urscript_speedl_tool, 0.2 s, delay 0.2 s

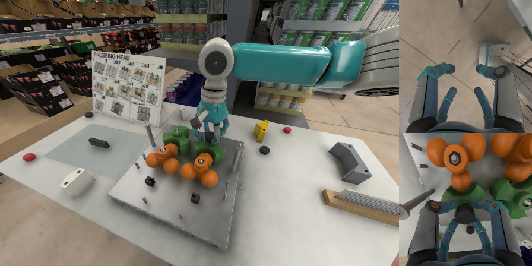R 34 283 301, 0 100 -1, -28 1 96, 42, tips 0 -28 123, 27 0 123, 0 27 123, -28 0 123. L -464 209 -84, 0 100 1, 39 -1 92, 54, tips 0 34 123, 33 0 123, 0 -34 123, -33 0 123. Base. Head -25 42. Camera 1223, 0 67 74, 100 0 0

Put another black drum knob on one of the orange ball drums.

speedl(in_tool([-0.027, -0.004, -0.089, 0.01, 0.00, -0.31]), a=5) # right
rq_move(166) # right
set_thumb([0.000, 0.000, 0.000]) # right
set_index([0.000, 0.000, 0.000]) # right
set_middle([0.000, 0.000, 0.000]) # right
set_ring([0.000, 0.000, 0.000]) # right
speedl(in_tool([0.000, 0.000, 0.000, 0.00, 0.00, 0.00]), a=5) # left
rq_move(146) # left
set_thumb([0.000, 0.000, 0.000]) # left
set_index([0.000, 0.000, 0.000]) # left
set_middle([0.000, 0.000, 0.000]) # left
set_ring([0.000, 0.000, 0.000]) # left
set_base([0.000, 0.000, 0.00])
set_head([0.00, 0.00])
